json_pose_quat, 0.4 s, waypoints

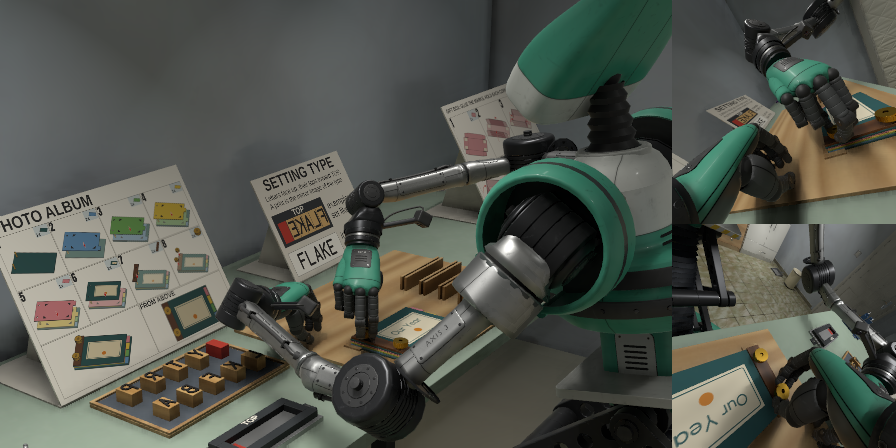R 451 33 819, 0 0 -100, -48 88 0, 16, tips 15 32 124, 24 62 125, 6 65 125, -10 40 61, -21 40 55. L 540 71 806, -4 -51 -86, -25 84 -49, 12, tips 15 -33 124, 21 -61 126, 4 -61 125, -12 -61 122, -28 -64 109. Base. Camera -424 1378 1522, 55 -78 -31, -82 -57 0
{"right": {"position": [0.451, 0.033, 0.819], "rotation": [0.001, 0.250, -0.968, -0.001], "gripper": 0.016, "thumb": [0.015, 0.032, 0.124], "index": [0.024, 0.062, 0.125], "middle": [0.006, 0.065, 0.125], "ring": [-0.010, 0.040, 0.061], "little": [-0.021, 0.040, 0.055]}, "left": {"position": [0.540, 0.071, 0.806], "rotation": [0.052, 0.117, -0.957, 0.260], "gripper": 0.012, "thumb": [0.015, -0.033, 0.124], "index": [0.021, -0.061, 0.126], "middle": [0.004, -0.061, 0.125], "ring": [-0.012, -0.061, 0.122], "little": [-0.028, -0.064, 0.109]}, "base": [0.000, 0.000, 0.000]}

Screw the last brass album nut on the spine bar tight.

{"right": {"position": [0.451, 0.033, 0.820], "rotation": [0.002, -0.125, -0.992, -0.006], "gripper": 0.001, "thumb": [0.016, 0.046, 0.120], "index": [0.023, 0.053, 0.123], "middle": [0.006, 0.055, 0.122], "ring": [-0.010, 0.041, 0.057], "little": [-0.021, 0.041, 0.052]}, "left": {"position": [0.540, 0.071, 0.797], "rotation": [0.055, 0.118, -0.957, 0.258], "gripper": 0.029, "thumb": [0.013, -0.016, 0.127], "middle": [0.004, -0.061, 0.126]}}
